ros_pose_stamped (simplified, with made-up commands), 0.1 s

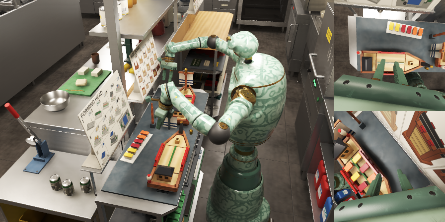R 568 -261 1057, 6 38 -92, 90 -42 -12, 43. L 424 399 1177, 25 -5 -97, -18 -98 0, 24. Base. Camera 67 1542 2081, 22 -79 -57, -97 -26 -2
right_pose: {position: {x: 0.5678, y: -0.2607, z: 1.0575}, orientation: {x: -0.834, y: -0.517, z: -0.126, w: 0.147}}
right_gripper: {position: 0.0433}
left_pose: {position: {x: 0.4243, y: 0.3987, z: 1.1766}, orientation: {x: 0.988, y: -0.087, z: 0.128, w: 0.014}}
left_gripper: {position: 0.0240}
base: {forward: 0.0000, left: 0.0000, turn_left: 0.000}

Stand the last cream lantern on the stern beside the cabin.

right_pose: {position: {x: 0.5796, y: -0.3153, z: 1.0260}, orientation: {x: -0.859, y: -0.474, z: -0.156, w: 0.118}}
left_pose: {position: {x: 0.4243, y: 0.3983, z: 1.1767}, orientation: {x: 0.988, y: -0.087, z: 0.128, w: 0.013}}
